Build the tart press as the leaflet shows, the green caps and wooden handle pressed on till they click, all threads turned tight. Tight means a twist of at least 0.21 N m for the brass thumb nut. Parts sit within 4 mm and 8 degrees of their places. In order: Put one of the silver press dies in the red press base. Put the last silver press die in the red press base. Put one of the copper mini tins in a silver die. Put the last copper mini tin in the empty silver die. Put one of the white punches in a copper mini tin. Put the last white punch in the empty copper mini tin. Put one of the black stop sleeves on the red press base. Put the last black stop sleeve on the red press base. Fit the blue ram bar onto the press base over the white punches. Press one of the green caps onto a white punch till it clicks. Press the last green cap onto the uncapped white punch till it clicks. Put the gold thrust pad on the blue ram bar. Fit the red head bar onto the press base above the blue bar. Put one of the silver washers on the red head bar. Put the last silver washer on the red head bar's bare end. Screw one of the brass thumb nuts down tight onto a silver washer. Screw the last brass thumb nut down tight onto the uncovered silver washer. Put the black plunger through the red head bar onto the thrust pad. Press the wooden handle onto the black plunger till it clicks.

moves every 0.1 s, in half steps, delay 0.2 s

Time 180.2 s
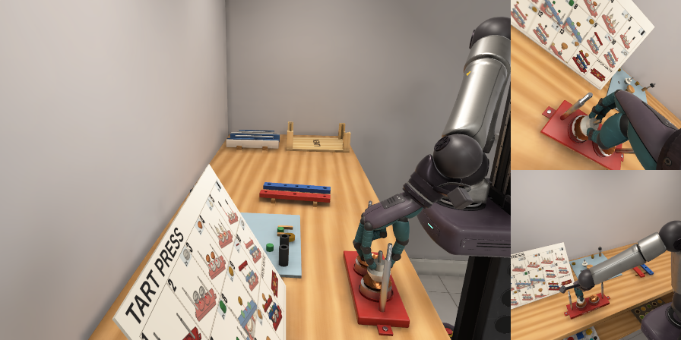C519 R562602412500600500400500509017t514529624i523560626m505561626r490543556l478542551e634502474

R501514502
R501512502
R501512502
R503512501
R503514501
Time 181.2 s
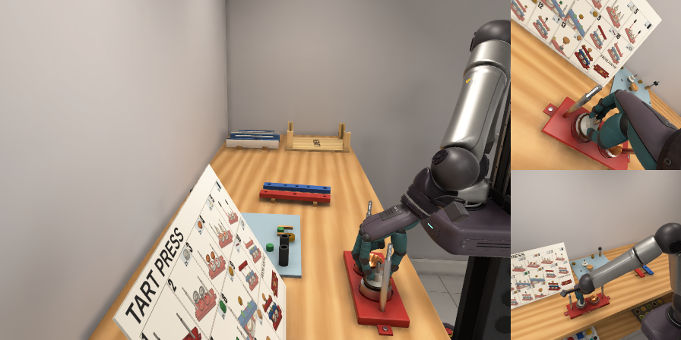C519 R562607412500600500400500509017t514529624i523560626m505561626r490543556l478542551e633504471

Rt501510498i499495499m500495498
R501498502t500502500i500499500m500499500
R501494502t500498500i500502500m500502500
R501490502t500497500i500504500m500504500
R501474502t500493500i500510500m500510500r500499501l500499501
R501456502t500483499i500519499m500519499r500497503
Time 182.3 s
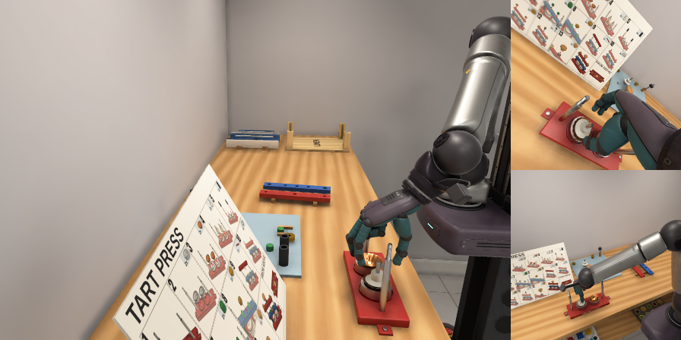C519 R561596413500600500400500508053t515513624i523580626m506580626r490540561l479540555e634501478

R389482562510460504500r500500502l500500502
R381500568510458504500r500500502
R379508569509458507500r500500502l500500501
R378510571509456507500r500500502l500500501
R378510571509456507500
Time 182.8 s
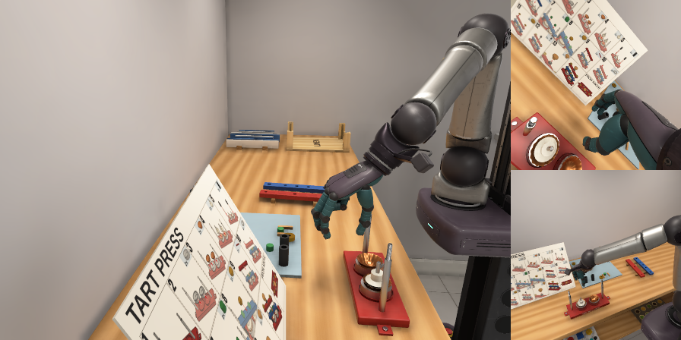C519 R541590424497600506401498484053t515513624i523580626m506580626r490540565l479538558e628501482

R378508571509456507500l500501501
R378508571509456507500
R378508571511456506500
R378508571511456506500
R378508571509456507500
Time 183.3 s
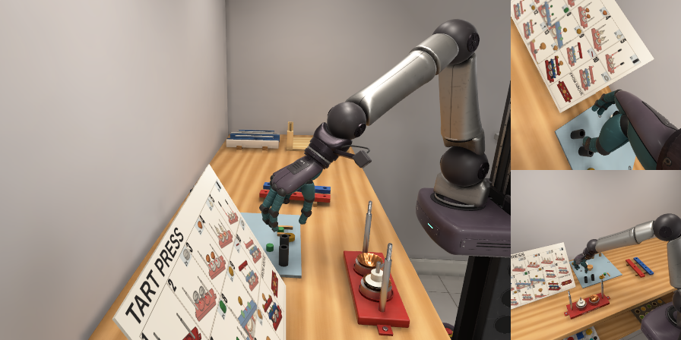C519 R515592437491599511411497455053t515513624i523580626m506580626r490540566l478539559e611505489

R381510572509456505500
R382510572509458505500
R389512567509460505500
R405518558507464506500
R423528549507472506500
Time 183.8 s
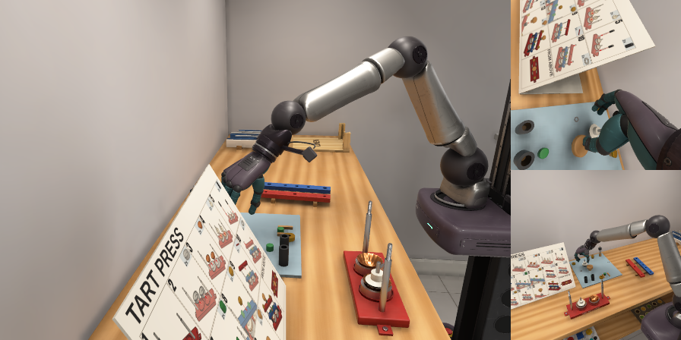C519 R490595451484598515429499430053t515513624i523580626m506580626r490540566l478539560e590517503

R449534534504480505500
R472536520
R489524509
R497512503500498500500
hold
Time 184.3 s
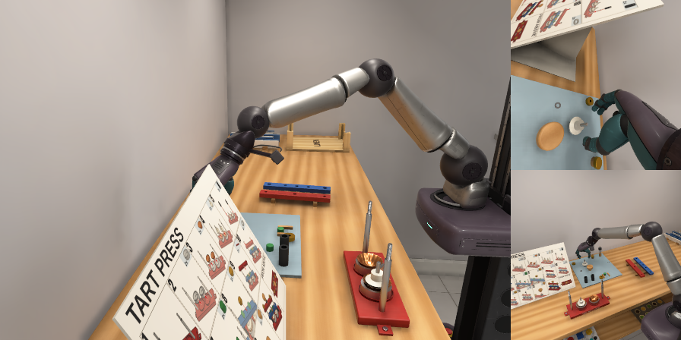C519 R477600459479597515441500419053t515513624i523580626m506580626r490540566l478539560e580526509

hold
hold
R503514501t500506500i500494500m500494500
R503530501t500512500i500488500m500487500
R503544501t500512500i500488500m500487500
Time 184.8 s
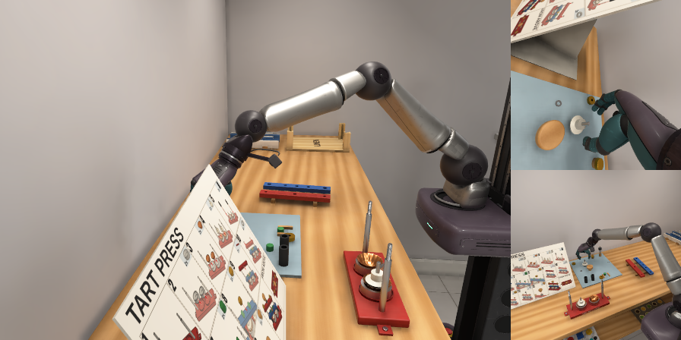C519 R476602459479597515442500419052t515513624i523580626m506580626r490540566l478539560e579527509

R503546501t500511500i500486500m500487500
R503542501t500510500i500493500m500494500
R503534501t500506500i500493500m500494500
Rt500504499i500495499m500496499r500500499
Rt500507498i500494498m500495498r500501498l500500498
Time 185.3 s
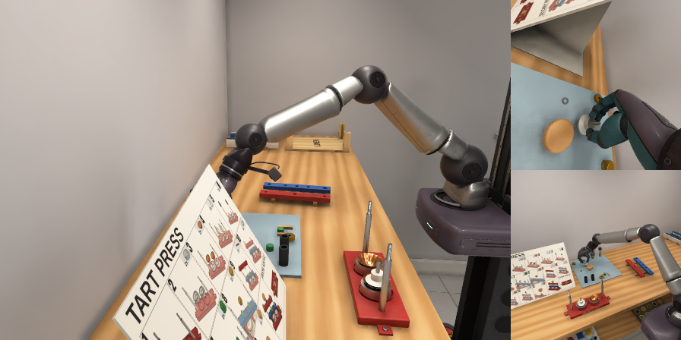C519 R476611459479597515442500419019t515529625i523562626m506563626r490540566l478539560e577530510

R503506503t501511497i499494498m500492497r500500497
R503504503t501512497r500500497l501500497
Rt501513496i499494498m499492497r500500497
Rt501514496i499493498m499491497r500500497l501501498
R505490502t501515496r500500497l500500498
R509468501t502516496i499493498m500490497l500500498
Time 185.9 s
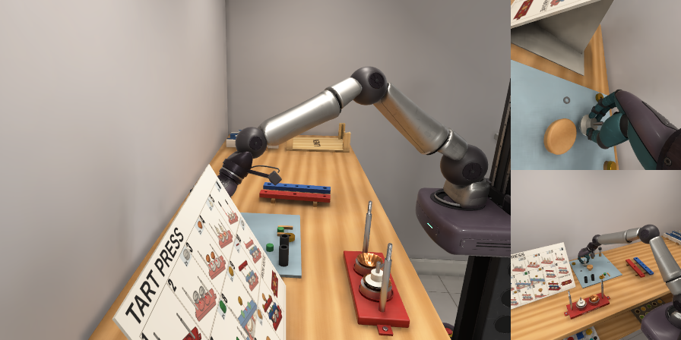C519 R476612459479597515442500419017t515529624i524560625m506562626r490540561l479540556e577531510

R520440496500504500500t502517495i499492498m500490496r500501498l500500498
R539412489500510500500t501514496i499494498m500492496r500501498l500501498
R567406479500518500500r500501498l500501498
R594412470500524500500t501513496r500501498l500501498
R617430463500528500500t501514496m499492497
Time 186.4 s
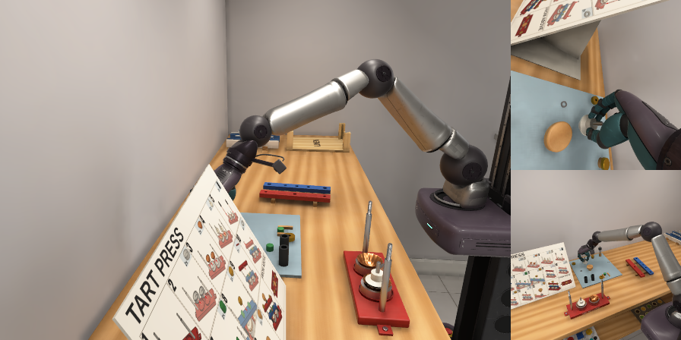C519 R481601458480597516438500421017t516529625i524559626m507561626r490541558l479541553e584523507

R629446461500532500500t501516496i498494498m499491497r499501499l500501499
R636462458500534500500t501518495i498493498m499490496r499501499
R638470457500536500500t501519494i498492497
R640476456500536500500r500501499
R640478458500538500500m500489495
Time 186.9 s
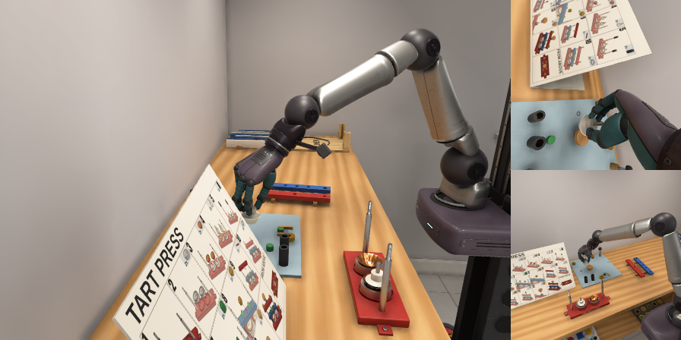C519 R507590449484597520423500437016t516529624i524560626m506561626r490542556l478542551e608505496

R640480458500538500500
R640480458500538500500
R640484456500536500500
R640490456500536500500
R638504457500536500500
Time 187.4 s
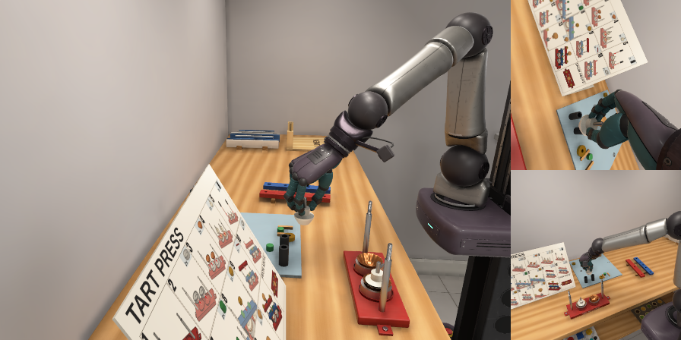C519 R536586440489597524409500459016t516529624i524559625m506561626r490543556l478542551e630499491

R630524458500536500500
R611544465500530500500
R585562474500522500500
R556568484499514498500
R531564492499508498500t500515495i499493498m500490496
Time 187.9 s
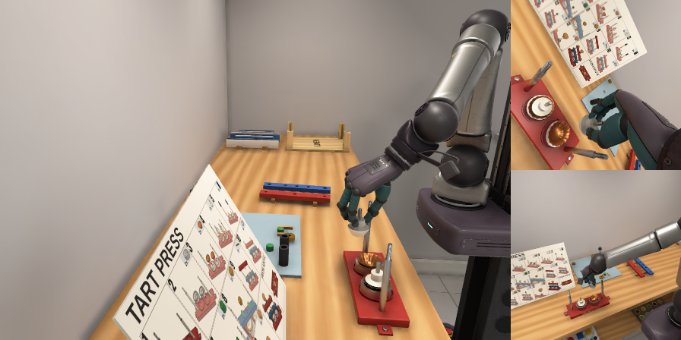C519 R559590432494597525402500479016t516529624i524559625m506561626r490543556l478542551e636498491

R516546496t500513497i499494499m500492497
R506526500t500514496
hold
Rt500513496i499495498
Rt501512497
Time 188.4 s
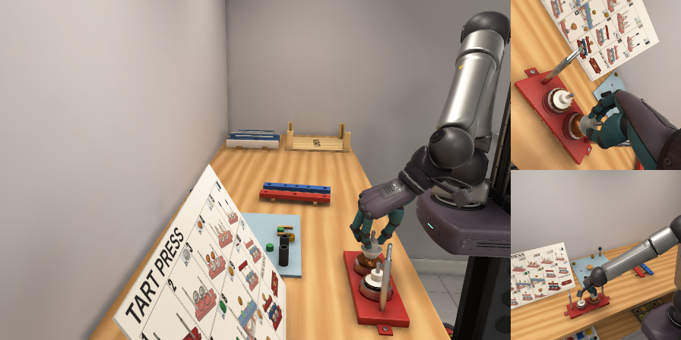C519 R564601431496597525401500483017t515529625i524559626m506561626r490543556l478542551e634499486

Rt501511497i499496498m500492497
R501500502t501513496i499495498
R498504501t501514496m500492496
R497508499
R497510499
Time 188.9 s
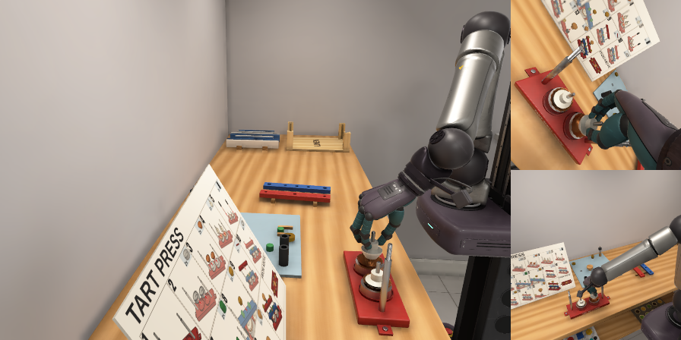C519 R564601431496597525401500483017t515529624i524559625m507561626r490543556l478542551e634499485

R500512500
R500512500
R501514502
R501514502
R501514502
